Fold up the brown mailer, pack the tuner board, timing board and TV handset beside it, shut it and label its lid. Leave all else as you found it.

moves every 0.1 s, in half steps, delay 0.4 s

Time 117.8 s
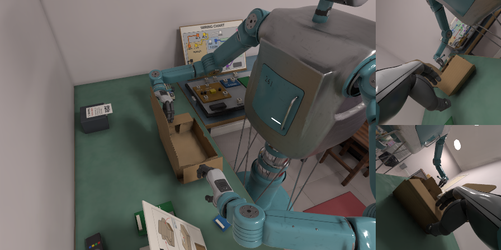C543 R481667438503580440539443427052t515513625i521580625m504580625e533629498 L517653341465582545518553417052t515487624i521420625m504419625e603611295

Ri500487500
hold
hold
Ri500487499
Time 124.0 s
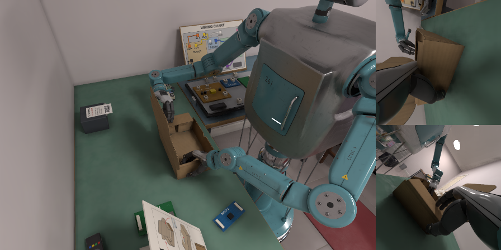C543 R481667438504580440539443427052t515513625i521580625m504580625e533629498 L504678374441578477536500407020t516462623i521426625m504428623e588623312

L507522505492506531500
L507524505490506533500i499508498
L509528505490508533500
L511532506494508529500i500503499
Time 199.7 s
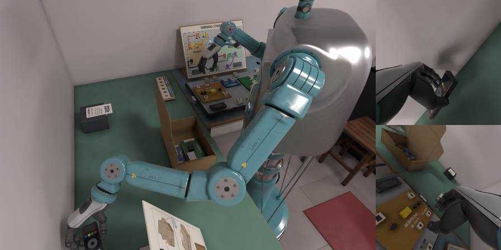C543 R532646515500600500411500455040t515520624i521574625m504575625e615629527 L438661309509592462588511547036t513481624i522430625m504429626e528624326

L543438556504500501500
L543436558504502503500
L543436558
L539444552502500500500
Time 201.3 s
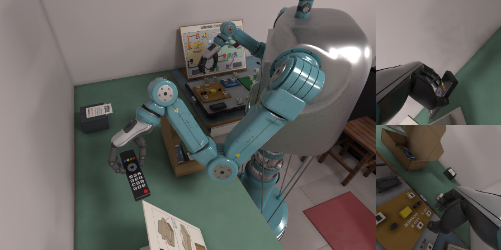C543 R532646515500600500411500455040t515520624i521574625m504575625e615629527 L463625344503595470588511545036t513481624i522430625m504429626e528636356

L497500504 B500500502
L495500507 B499500503
L492500511500502500500 B499499505
L492498513500504500500 B499499506
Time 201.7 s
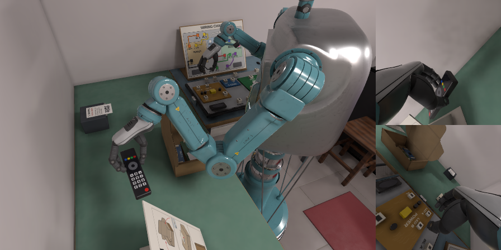C543 R532645515500600500411500455040t515520624i521574625m504575625e615629527 L463624344503595469588512545036t513481624i522430625m504429626e528636356

L488498517500504500500 B499499508
L485500518500504500500 B498499510
L483500520500504500500 B498499511
L483500524500506500500 B498499512
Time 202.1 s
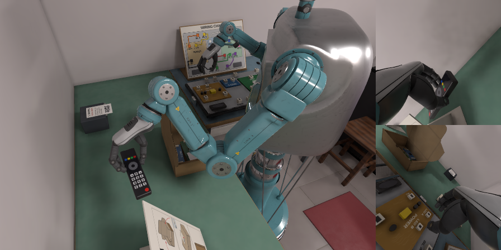C543 R531645514500600500411500454040t515520624i521574625m504575625e614629527 L463624344503595469588511546036t513481624i522430625m504429626e528635356

L480500528500506500500 B497499514
L478500529500506500500 B497499516
L478500531500506500500 B497498516
L473500535500508500500 B497498517
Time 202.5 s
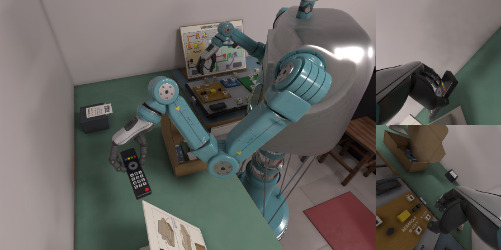C543 R529645512500600500413500451040t515520624i521574625m504575625e611629528 L463624344504595469588511546036t513481624i522430625m504429626e529634356

L473500539500508500500 B496498519
L471498538502508502500 B496498520
L471498538502510502500 B496498520
L470500542500510500500 B496498521
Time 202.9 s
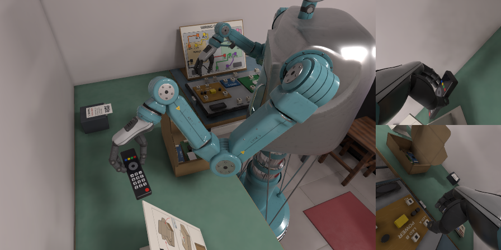C543 R525646509500600500416500446040t515520624i521574625m504575625e607629528 L463625344504595469588511546036t513481624i522430625m504429626e531633356

L468500544500510500500 B496498522
L468500544500510500500 B496498523
L468500544500510500500 B496498523
L466500546500510500500 B496498523
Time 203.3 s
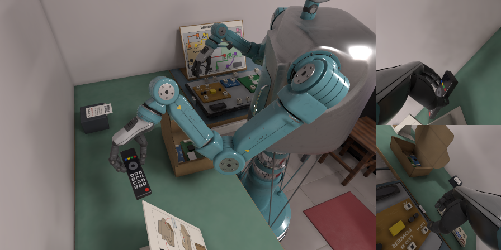C543 R522646504500600500419500441040t515520624i521574625m504575625e602629529 L463624344504595470588511546036t513481624i522430625m504429626e534631357

L466498546500510500500 B496498524
L466500546500510502500 B495498524
L466500546500510502500 B495497524
L467498548500510500500 B496497523
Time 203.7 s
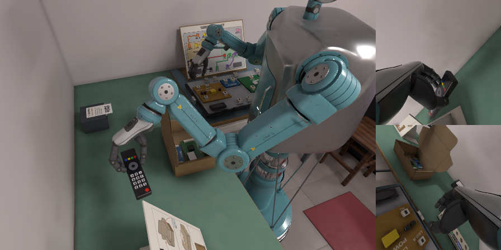C543 R518646498500600500424500435040t515520624i521574625m504575625e596629529 L463625344504595469588511546036t513481624i522430625m504429626e537628357

L467498548500510500500 B496498523
L466500546502510500500 B496498523
L468500542502510500500 B496498523
L468500544500510502500t501476494m501509497 B496498522
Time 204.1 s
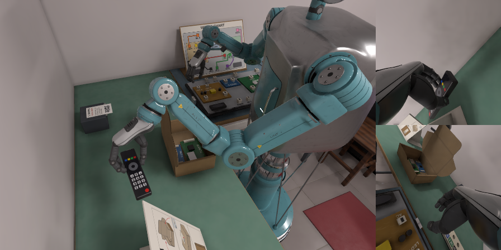C543 R514645493500600500429500430040t515520624i521574625m504575625e590629529 L464624344504595469588511546036t513481624i522430625m504429626e540624358

L468500542500510500500 B496498521
L470498540500508500500 B496498521
L473500539500508500500 B496498520
L473500537500508502500 B496498519
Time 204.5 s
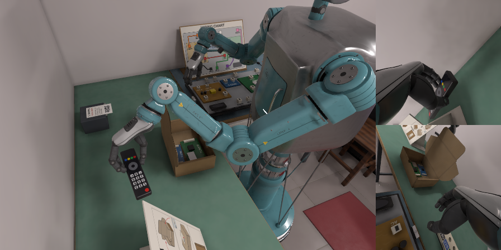C543 R511645487500600500434500425040t515520624i521574625m504575625e584629528 L463625344504595469588511546036t513481624i522430625m504429626e543621359

L473500535500508502500 B497498518
L475498533500508500500 B497498517
L478500531500508500500 B497499515
L480500528500506500500 B497499514
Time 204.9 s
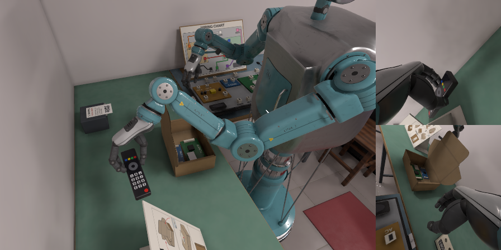C543 R509645481500600500439500421040t515520624i521574625m504575625e579629527 L464625344504595469588511546036t512481624i522430625m505429626e545617360

L483498524502506500500 B498499513
L483500522 B498499512
L485500520500504502500 B498499510
L488498517500504502500 B498499508
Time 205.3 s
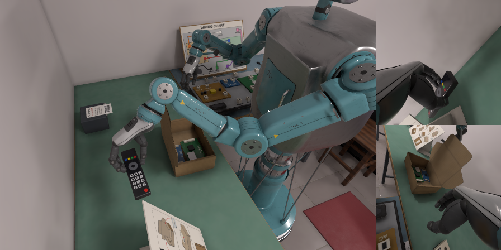C543 R507645477500600500443500418040t515520624i521574625m504575625e575629526 L464625344504595469588511546036t512481624i522430625m505429626e547614360

L490498513500504500500 B499499506
L493500509t503476494i498515496 B499499505
L495502507 B499500504
L497500504
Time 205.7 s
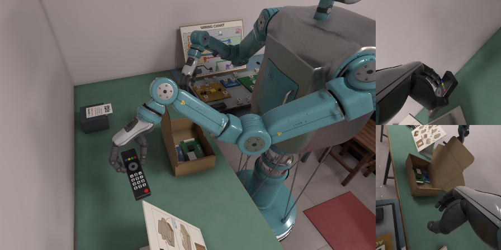C543 R506645474500600500445500416040t515520624i521574625m504575625e573629526 L464624344503595470588512546036t512481624i522430625m505429626e549612361

hold
hold
hold
hold
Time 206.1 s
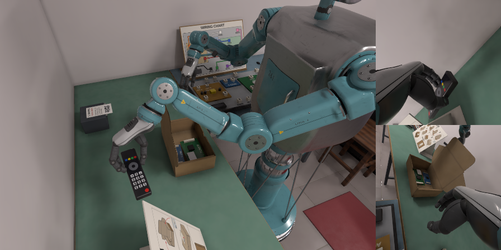C543 R506645473500600500446500416040t515520624i521574625m504575625e572629525 L464625344504595470588511546036t513481624i521430625m505429626e549611361

hold
hold
hold
hold
Lt504475494i500515496
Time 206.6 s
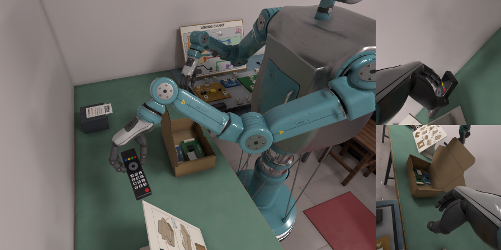C543 R506646473500600500446500416040t515520624i521574625m504575625e572629525 L464625344504595470588511546036t513481624i520430625m505429626e549611361

hold
Le499496480
L500498502e498492457
Le495486445
Le496480443
Le495474445
L500500500e497470447
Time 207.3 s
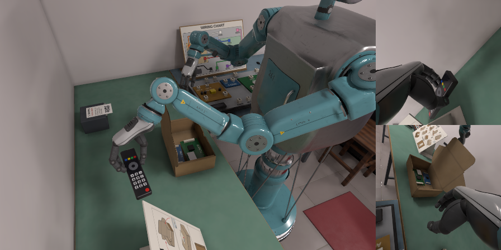C543 R506645473500600500446500416040t515520624i521574625m504575625e572629525 L464624344504595469588512546036t514481624i521430625m505429625e549610357

Le496468451
Le496464455
Le495460459
L500498502e497456461
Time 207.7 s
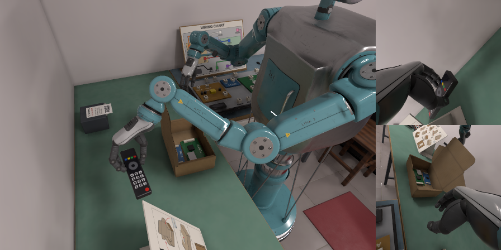C543 R506645473500600500446500416040t515520624i521574625m504575625e572629525 L464624344504595469588512546036t514481624i521430625m505429625e548606345

Le494452467
Le496452469
Le498450473
L500500500e497448479
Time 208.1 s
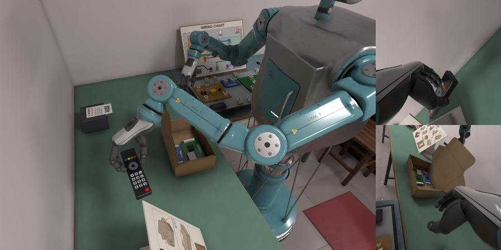C543 R506646473500600500446500416040t515520624i521574625m504575625e572629525 L464625344504595469588512546036t514481624i521430625m505429625e547597336

Le498448484
Le498446488
Le497442492
Le496442497
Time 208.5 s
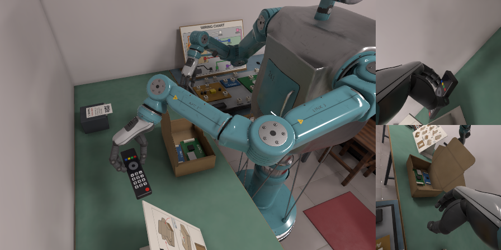C543 R506645473500600500446500416040t515520624i521574625m504575625e572629525 L464625344503595469588512546036t514481624i521430625m505429625e546587331

L515494506e503454490
L541486514t502475494m499509497e511470475
L566478523500502500500e519480462
L581472527e524482459
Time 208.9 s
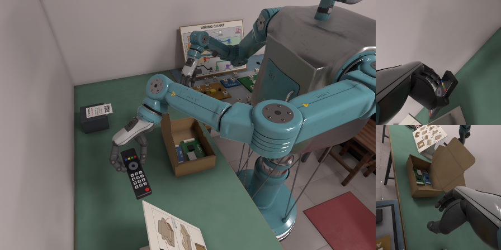C543 R506646473500600500446500416040t515520624i521574625m504575625e572629525 L463625344503595469588512546036t514481624i521430625m505429625e545575329

L591468532500502498500e523482463
L592468535e520482470
L592476539500502498500e515488480
L591488546500504498500e507488491
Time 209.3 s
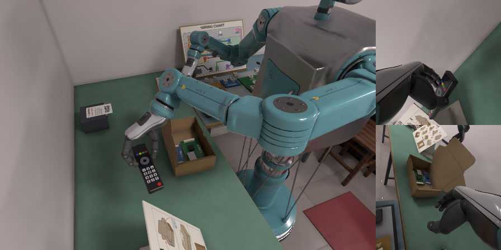C543 R506645473500600500446500416040t515520624i521574625m504575625e572629525 L476621348503595469588512546036t513481624i521430625m504429625e548570322

L583508558496506497500e492492511
L572528566493510495500e477504533
L557544574491514493500
L542554576491514493500
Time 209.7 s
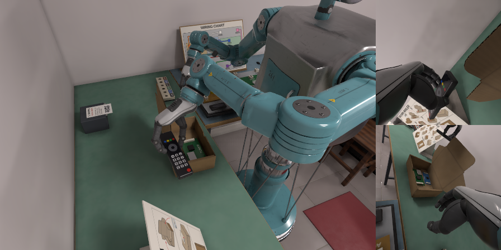C543 R506645473500600500446500416040t515520624i521574625m504575625e572629525 L495616356502595470589512544036t513481624i521430625m504429625e552566317

L526558576493510495500
L512558576496506497500t501475494
L498558574498504498500
L490558573e480534576
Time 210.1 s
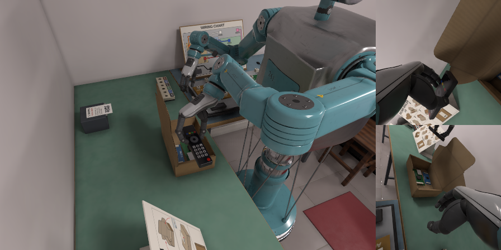C543 R506645473500600500446500416040t515520624i521574625m504575625e572629525 L508625370502593464593511535036t513481624i521430625m504429625e546570326

L486558573500502500500
L484558573500502500500
L482558572498504500500e500564573
L482556572e511582570
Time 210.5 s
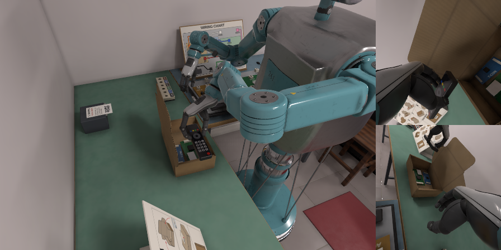C543 R506645473500600500446500416040t515520624i521574625m504575625e572629525 L508637386503592461594510532036t512481624i521430625m504429625e540578342

L485552567500502500500e518580563
L489544555500502500500e521566553
L491528535e518544535
L496512514
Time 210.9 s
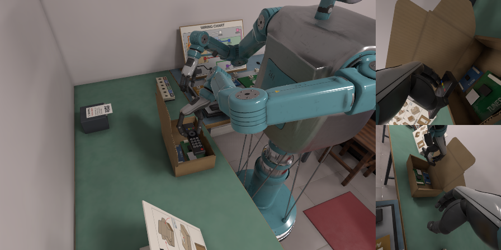C543 R506646473500600500446500416040t515520624i521574625m504575625e572629525 L505650402503592460595510530036t512481624i521430625m504429625e540591358

hold
hold
hold
hold
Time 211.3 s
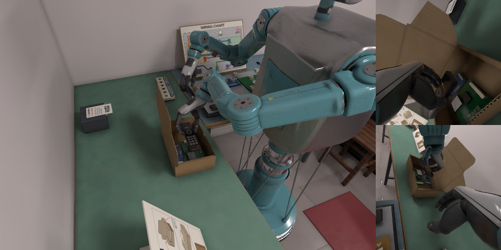C543 R506645473500600500446500416040t515520624i521574625m504575625e572629525 L503656410503591460595510530036t512481624i521430625m504429625e544600367

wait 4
L498520502e509518505
L496542503e519538509
L497558504e527552512
L500564500e531556510
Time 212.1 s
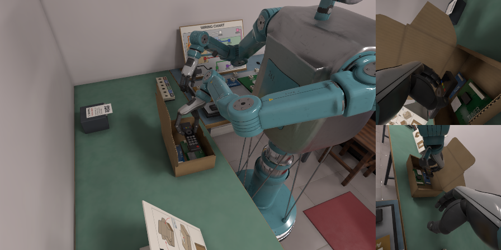C543 R506646473500600500446500416040t515520624i521574625m504575625e572629525 L503656410503592460595510529036t512481624i521430625m504429625e544600366

L500556500e531548510
L500542500e527536510
L500530500e519526507
L500524500e514520504
